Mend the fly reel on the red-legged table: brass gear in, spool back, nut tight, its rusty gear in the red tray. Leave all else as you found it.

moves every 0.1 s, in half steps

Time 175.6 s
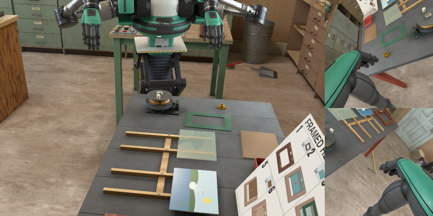C527 R435601592500600501516501401096t515488623i521606624m504606625r487607622l472604602e384592674 L556606624500600500485500599096t515512623i521394624m504394625r488393622l472396602e623587687

hold
B502501498
B506504493
B512508485
B519512478
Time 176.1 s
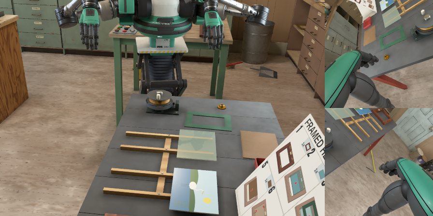C527 R434601592500600501513501401096t515488623i521606624m504606625r487607622l472604602e385592674 L555605620501600500488500599096t515512623i521394624m504394625r488393622l472396602e625587682

B525515472
B530518466
B534520461
B537522457
B540523454
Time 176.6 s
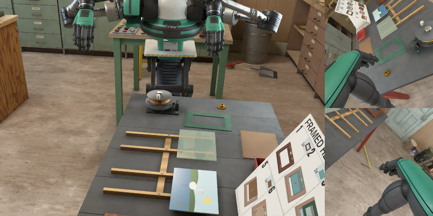C527 R428601586500600501499501400096t515488623i521606624m504606625r487607622l472604602e390592675 L553605597500600500502500600096t515512623i521394624m504394625r487393622l472396602e630587651

B542524452
B542524452
B541524453
B539523455
B536522458
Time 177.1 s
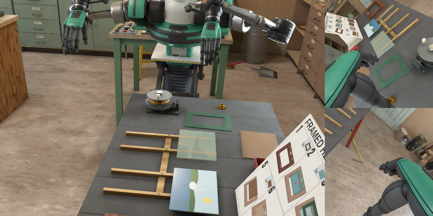C527 R420601580500600501481501402096t515488623i521606624m504606625r487607622l472604602e398592675 L545606570500600500519500598096t515512623i521394624m504394625r488393622l472396602e629587610

B533519463
B528517468
B522514474
B516510481
B510506489
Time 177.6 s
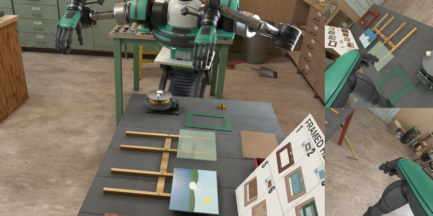C527 R415601577500600501472501404096t515488623i521606624m504606625r487607622l472604602e403592674 L538606555500600500529500596096t515512623i521394624m504394625r488393622l472396602e626587584

hold
hold
hold
Lm500502500
Li498500500m500519499r500511501l500502501
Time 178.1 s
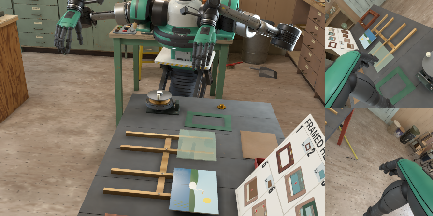C527 R415601578500600501472501404096t515488623i521606624m504606625r487607622l472604602e404592674 L538605555500600500529500596096t515512623i521394624m504396625r488394622l472396602e626587582

Li496500500m500544485r500542494l502524507
Li495500500m501555462r502563467l506554496
Lm502540457r503550448l507560468
Li498500500m502517470l505538455
Ll501511465
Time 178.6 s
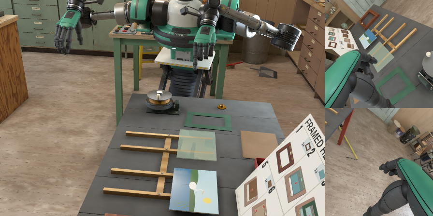C527 R415601578500600501472501404096t515488623i521606624m504606625r487607622l472604602e404592674 L538606555500600500529500596072t515512623i516395624m506456580r490461572l479463570e626587582

Lm500501494l500500486
Li500501500m500500495r500499495l500499494
L496502502500504500500t500494501i500506501
L492504502500512500500t500489501i500511501
L486510503500526500500t500488501i500514498
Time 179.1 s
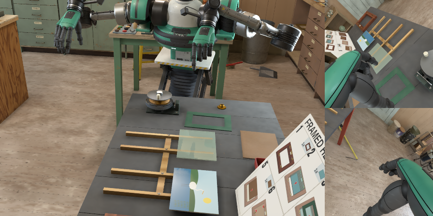C527 R415601578500600501472501404096t515488623i521606624m504606625r487607622l472604602e404592674 L537606555501600500535500594059t515504624i515404625m506457574r490460566l479461560e626587582

L478516505500538500500t500489499i500514492
L470520507500548500500t500489493i500514485
L465522507501556502500t500487485i501511486
L464526508501560502500t500490484i501510491
L464526508501562502500t501491489i501508497
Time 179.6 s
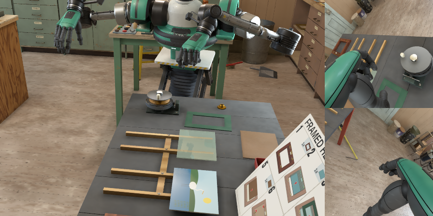C527 R415601578500600501472501404096t515488623i521606624m504606625r487607622l472604602e404592674 L528612557501600500575500566029t516485609i516426608m506457574r490460566l479461560e626591583

L464526508501562502500t501492495i500503499
L462526509501562502500t500497499i500502500
L462526509500562500500t500496500i500501500e476514485
L462526509500562500500
L464524508501562502500t500501500
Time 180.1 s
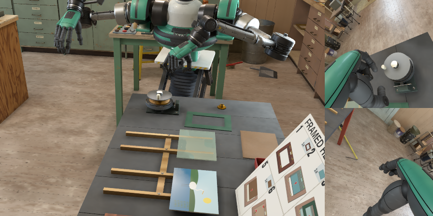C527 R415601578500600501472501404096t515488623i521606624m504606625r487607622l472604602e404592674 L518620559501600500599499514020t516478607i517429608m506457574r490460566l479461560e620595580

L464526508501562502500t500495498i501507498m500500498r500500498l500499498
L464526508501562502500t500499500i500501500m500499500r499500500l500499500
L464526508498562501500t501495499i501504499m500500499r500500499l500500499
L464526508498562501500t501501501i500497501m500500501r500500501l501500501
L464526508500562500500
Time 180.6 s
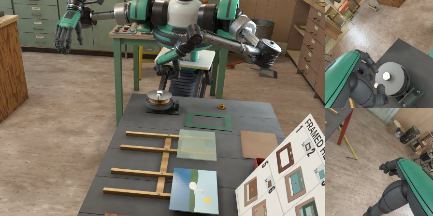C527 R415601578500600501472501404096t515488623i521606624m504606625r487607622l472604602e404592674 L508627561500600500591500457017t517475606i518432607m506456574r490460566l479461559e606601574

L467526506500560500500i499497501
L472524506500560500500t500501500
L476526506500548500500
L480530504500530500500
R501498502 L486532503500516500500e479504500
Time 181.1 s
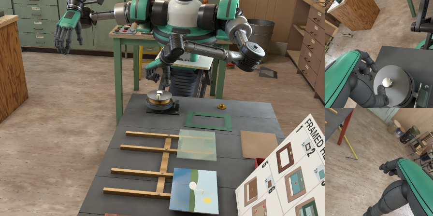C527 R415601578500600501472501404096t515488623i521606624m504606625r487607622l472604602e404592674 L501635562500600500565500424019t517477607i517430608m506456574r490460566l479461560e589604571

L492530502
L498520501
hold
L500502500
L500500500
hold
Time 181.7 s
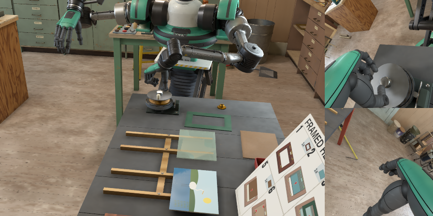C527 R415601578500600501472501404096t515488623i521606624m504606625r487607622l472604602e404592674 L500638562500600500564500423019t517477607i517430608m506456574r490460566l479461560e588605572

L502506499
L506520494
L505528493
L503528496
L500520500
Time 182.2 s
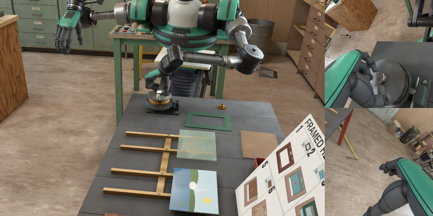C527 R415601578500600501472501404096t515488623i521606624m504606625r487607622l472604602e404592674 L501644561500600500564500423019t517477607i517430608m506456574r490460566l479461560e589607572

L501510502
hold
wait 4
L499498498
hold
hold
